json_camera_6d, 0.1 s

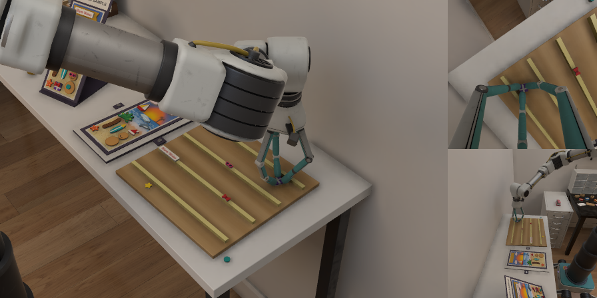R 116 60 1319, 0 76 65, -93 -24 29, 13, tips 0 -11 198, 12 8 199, -11 7 199. Base. Camera 925, 0 -76 -65
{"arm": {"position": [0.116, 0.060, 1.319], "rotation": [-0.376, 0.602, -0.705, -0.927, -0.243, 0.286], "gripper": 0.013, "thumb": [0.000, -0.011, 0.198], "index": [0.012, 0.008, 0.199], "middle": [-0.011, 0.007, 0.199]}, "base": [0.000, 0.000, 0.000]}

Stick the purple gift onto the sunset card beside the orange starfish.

{"arm": {"position": [0.113, 0.047, 1.311], "rotation": [-0.359, 0.608, -0.708, -0.933, -0.227, 0.278], "gripper": 0.000, "thumb": [0.000, -0.001, 0.194], "index": [-0.003, -0.001, 0.193], "middle": [0.003, -0.002, 0.192]}, "base": [0.000, 0.000, 0.000]}
